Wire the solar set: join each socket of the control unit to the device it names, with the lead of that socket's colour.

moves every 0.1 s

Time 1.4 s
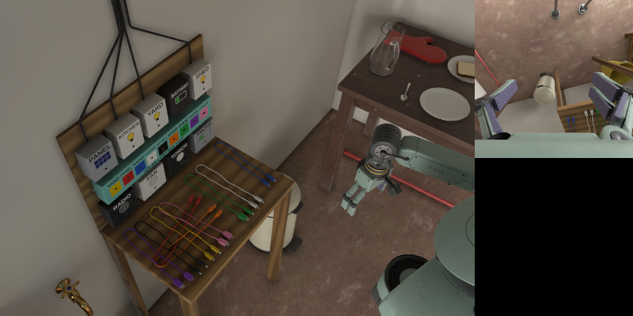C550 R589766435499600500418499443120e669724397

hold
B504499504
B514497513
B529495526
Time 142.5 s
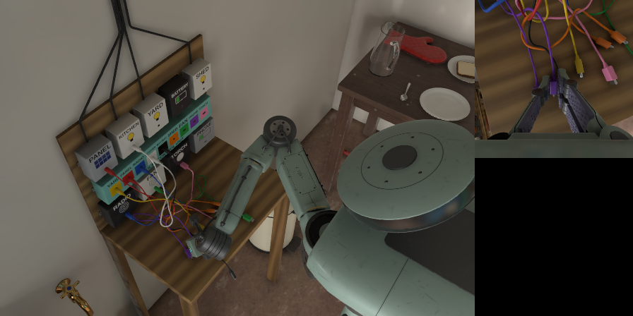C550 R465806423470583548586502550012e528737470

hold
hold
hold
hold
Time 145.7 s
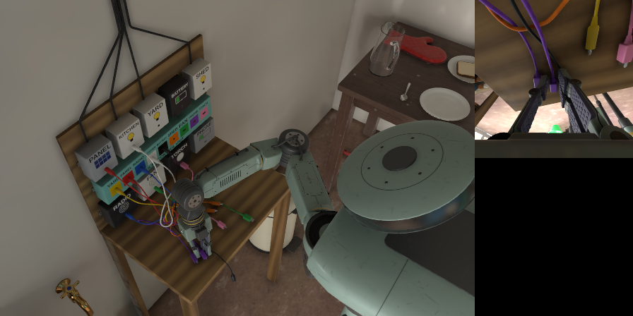C550 R470808417510598485583500556020e539757476

hold
hold
hold
hold
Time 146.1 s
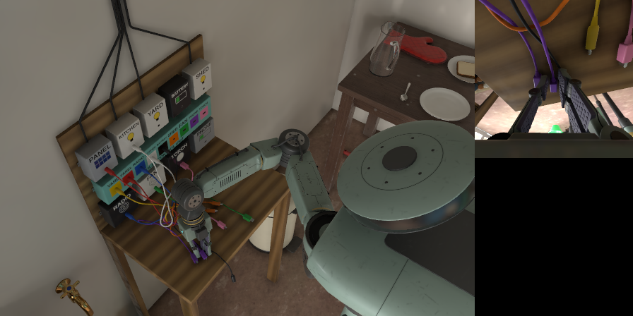C550 R470808417510598485583500556020e539757476

hold
R496501506505500503500
R492500511510499507495
R491500512511498508500
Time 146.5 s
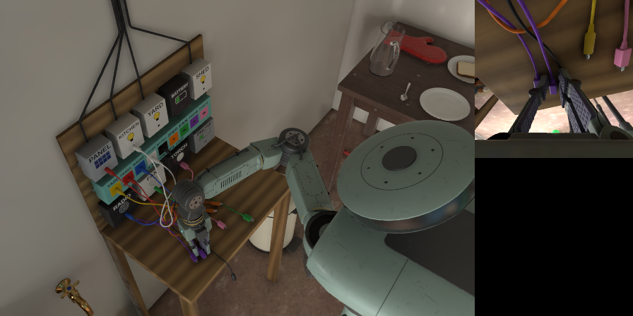C550 R469808419506599491583500556020e539755476

R493501509509498506480
R496501505505499504500
hold
hold
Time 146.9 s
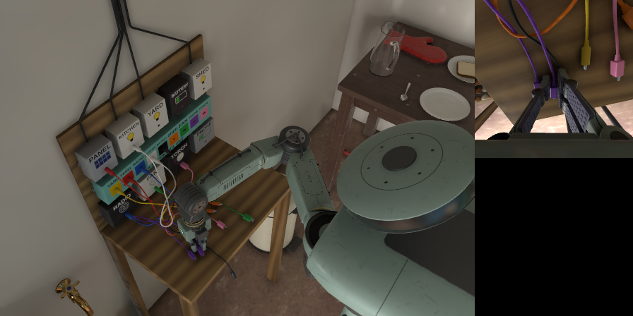C550 R467808421499600499582501557012e539753475

hold
hold
R500500500500500501500
R501501501495500507500e521508503
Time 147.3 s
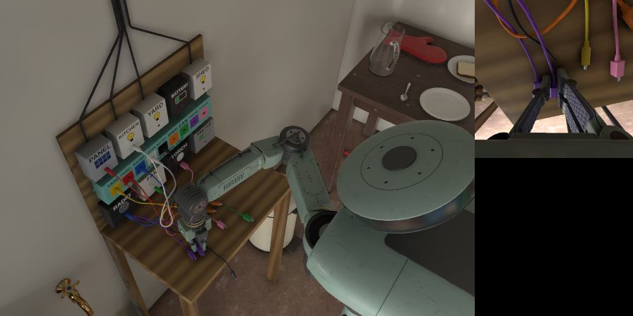C550 R467808421499600500582501557011e540754476

R502501502489500516500
R504502503480500527500
R505503503476500534500e600581484
R505503503472500539500e605599459
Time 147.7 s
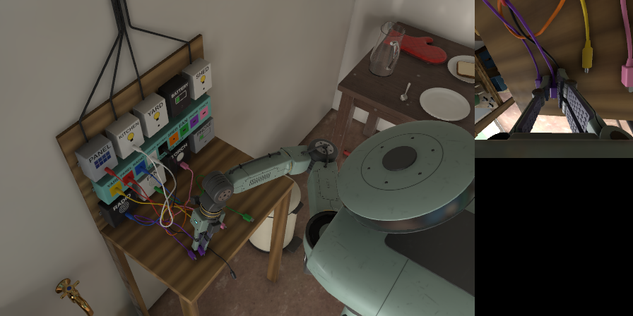C550 R469808423467591476575541552011e568773475

R503504502473500538500e588602438
R500505501478500532500e559586435
R498505499484500524510
R497503499491500513500
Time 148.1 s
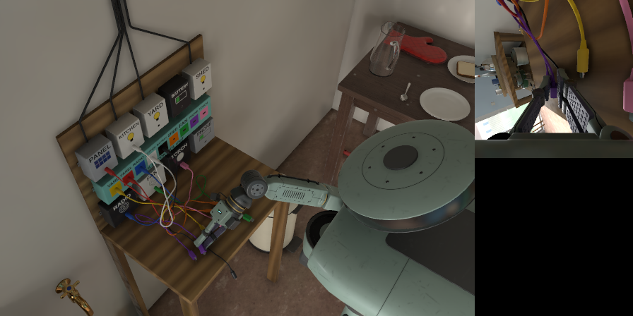C550 R470807424432557453546582533012e595806452

R497502498498500503500
R497501498504500494500
R497502497509500486494
R496501497515499477500
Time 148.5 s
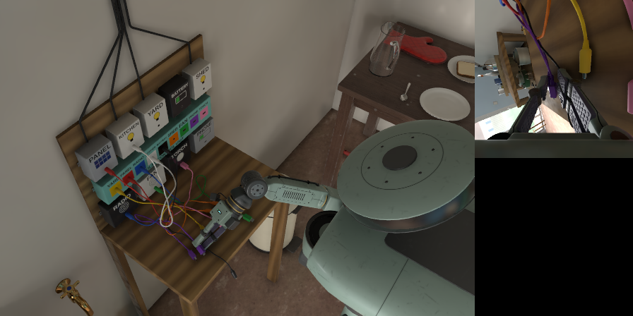C550 R469807423435561455550579535019e593803455

R496500497520499470500
R496497497523499465505e421406555
R497495497524499463510e407403538
R497490496519499464500e405418517
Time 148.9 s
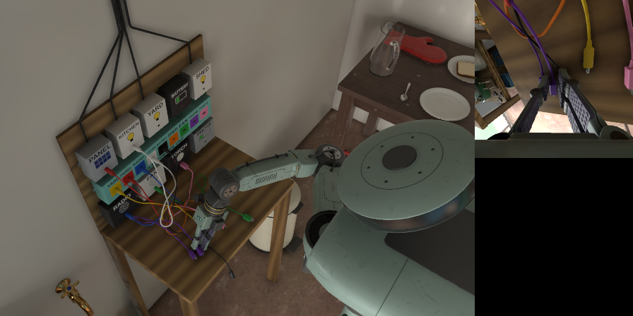C550 R468806422466591474574542552016e564768476

R499487493513498466500e414437500
R504487489504499475500e445468495
R508490486497499485500e474489496
R507494490
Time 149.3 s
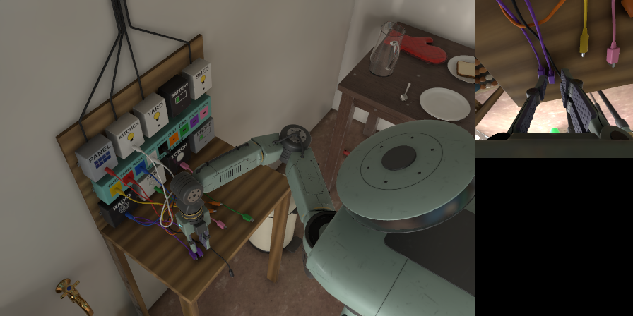C550 R469801418509599487582501557025e539752475

hold
hold
hold
hold
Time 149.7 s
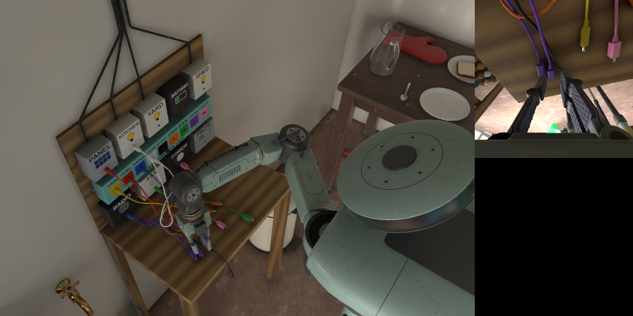C550 R470801417510598485582500558025e539752475

hold
hold
hold
hold
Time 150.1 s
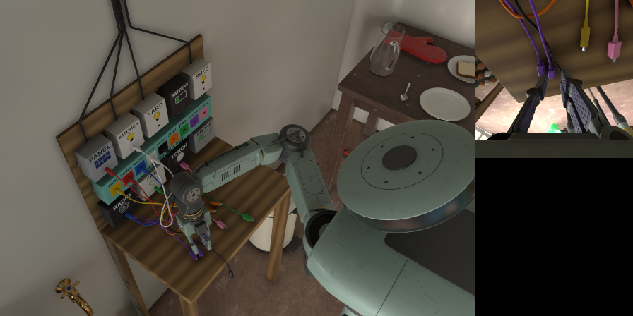C550 R470801417510598485582501557025e539752475

hold
hold
hold
hold
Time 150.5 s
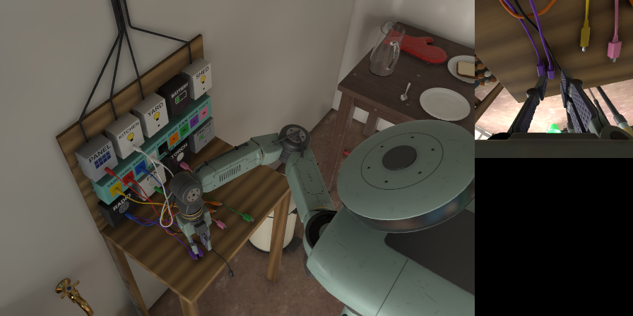C550 R470801417510598485582501558025e539752475

hold
hold
hold
R495503503507499504494
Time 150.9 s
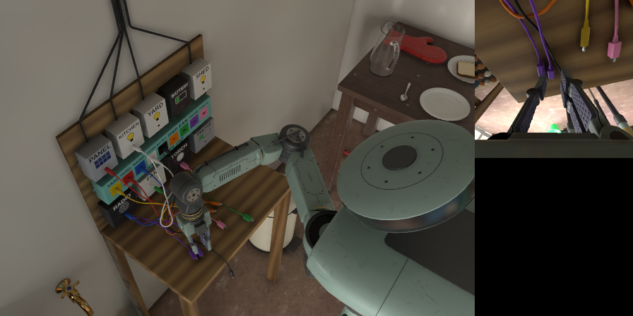C550 R470801417510598485582501558025e539752475

R490506505513498509493
R491509504512497508500
R495510502506498505482
R498507501
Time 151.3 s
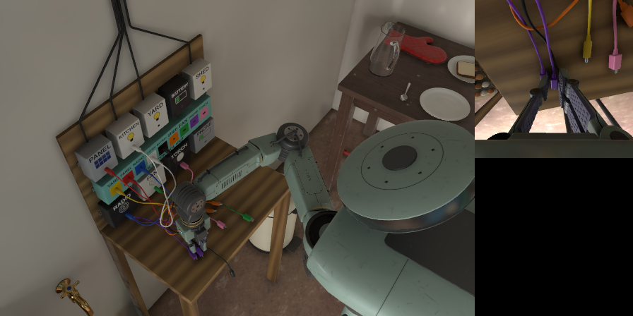C550 R467804419501600499580500560015e537750475

R500503500501500501500
hold
hold
hold
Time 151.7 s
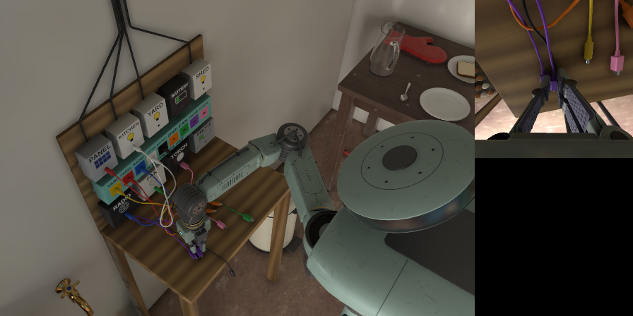C550 R467805419500600500580500560012e537750475

hold
hold
hold
hold
